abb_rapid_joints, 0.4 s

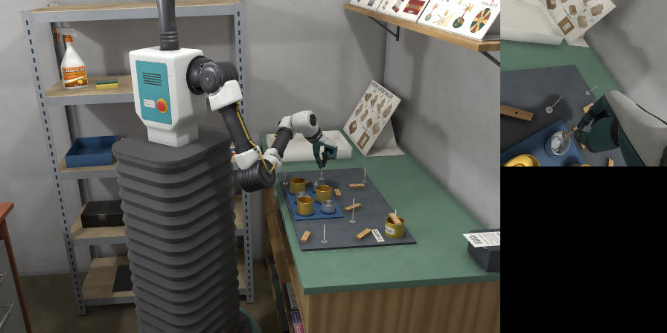R joints -6 24 120 7 -79 30, 406 -348 126, 0 0 -100, 94 -34 0, 0, tips 15 38 124, 16 52 125, 7 44 72, -10 40 65, -21 39 58. Torso joints 428. Base. Camera -1217 -1194 850, 75 55 -37, 58 -81 -3
MoveAbsJ [-5.8,24.2,120.0,6.6,-79.2,30.4], vmax, fine, tool0;
g_MoveTo 0.0;
Set_thumb [15.3,37.5,124.3];
Set_index [16.5,52.5,125.4];
Set_middle [6.5,43.7,72.2];
Set_ring [-9.7,40.0,64.8];
Set_little [-21.0,38.9,58.4];
Set_torso [428.4];
Set_base [0.0,0.0,0.0];

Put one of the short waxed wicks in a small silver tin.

MoveAbsJ [-9.0,24.5,122.0,6.2,-78.4,31.6], vmax, fine, tool0;
Set_thumb [14.8,38.0,123.5];
Set_index [17.1,50.5,125.7];
Set_middle [6.5,43.7,72.0];
Set_ring [-9.8,40.1,64.8];
Set_little [-20.7,38.9,58.3];
Set_base [-0.1,-0.1,0.0];
